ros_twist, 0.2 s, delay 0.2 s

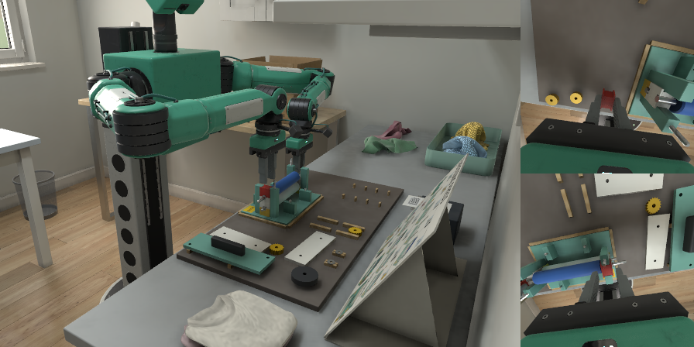R 483 -99 140, 0 -1 -100, -2 -100 1, 32. L 449 171 63, 0 0 -100, 1 -100 0, 22. Base. Camera 998 -1008 546, -48 80 -36, 86 51 1

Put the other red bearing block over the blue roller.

right_twist: {linear: {x: 0.169, y: -0.099, z: -0.005}, angular: {x: 0.00, y: 0.00, z: -1.61}}
right_gripper: {position: 0.069}
left_twist: {linear: {x: 0.045, y: -0.091, z: 0.182}, angular: {x: -0.02, y: 0.03, z: 0.00}}
left_gripper: {position: 0.000}
cmd_vel: {linear: {x: 0.000, y: 0.000}, angular: {z: 0.00}}
